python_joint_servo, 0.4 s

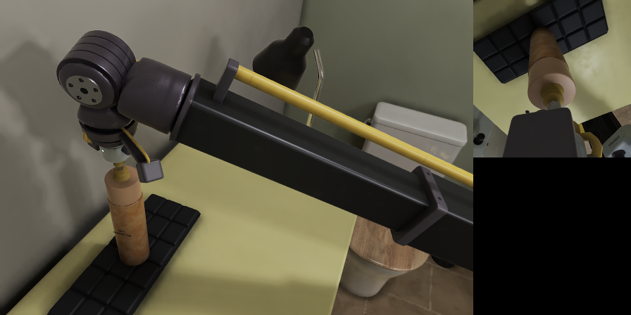R joints -67 110 308 293 -11 -107 25, 475 932 1353, 18 -2 -98, 62 -78 13, 0. Torso joints 672. Camera 42 913 1737, 72 -27 -63, -29 -95 7
arm.servo_j([-1.176, 1.921, 0.308, 0.293, -0.187, -1.865, 0.438])
arm.gripper.move(0.000)
torso.move(0.672)

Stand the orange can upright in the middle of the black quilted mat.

arm.servo_j([-1.176, 1.918, 0.308, 0.292, -0.188, -1.864, 0.437])
arm.gripper.move(0.040)
